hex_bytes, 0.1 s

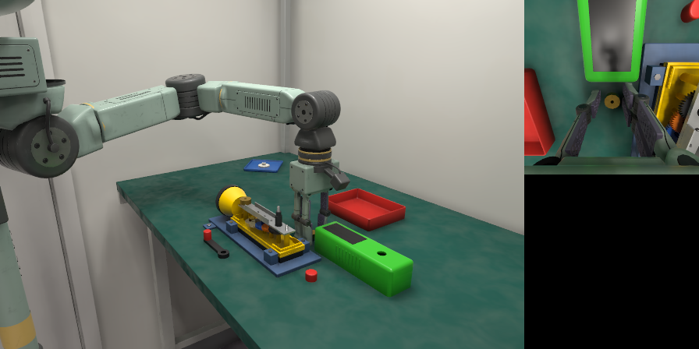R 98 357 716, 0 100 -1, -84 0 -54, 36. Base. Camera 376, 0 31 95, 100 2 0

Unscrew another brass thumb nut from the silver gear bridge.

7F280B741800800800B33800800800
